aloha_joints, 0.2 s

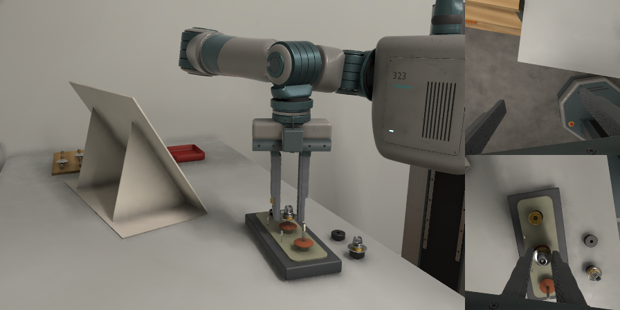R joints 99 18 -93 105 -82 87 -143, 541 -4 65, 0 0 -100, -76 66 0, 31. L joints -16 129 24 122 124 -74 41, 446 372 197, 0 0 -100, 0 -100 0, 128. Torso joints 556. Base. Camera 1051 489 361, -60 -76 -26, -79 62 -1
[-0.272, 2.252, 0.410, 2.128, 2.170, -1.289, 0.707, 1.00, 1.733, 0.307, -1.631, 1.824, -1.430, 1.524, -2.489, 0.24, 0.556, 0.000, 0.000, 0.000]

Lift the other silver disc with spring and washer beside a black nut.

[-0.272, 2.252, 0.410, 2.127, 2.170, -1.289, 0.707, 1.00, 1.736, 0.308, -1.629, 1.822, -1.427, 1.526, -2.491, 0.01, 0.556, 0.000, 0.000, 0.000]
